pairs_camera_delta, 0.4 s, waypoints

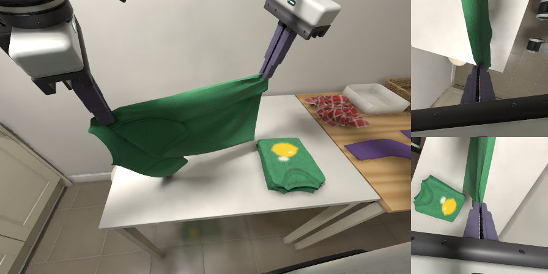R 159 -168 428, -10 52 85, -43 -79 43, 3. L -190 -41 311, -11 52 85, 43 79 -43, 4. Base. Head -12 47. Camera 536, 0 -68 -73

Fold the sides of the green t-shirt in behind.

R: position x=-2 y=-14 z=-13 rotation rx=+1.7 ry=-3.5 rz=-2.5 grip=-3 | L: position x=+9 y=+6 z=-32 rotation rx=+1.2 ry=-3.2 rz=-2.5 grip=-4 | base forward=+0 left=+0 turn_left=+0.0 | head pan=-1.0 tilt=+0.0
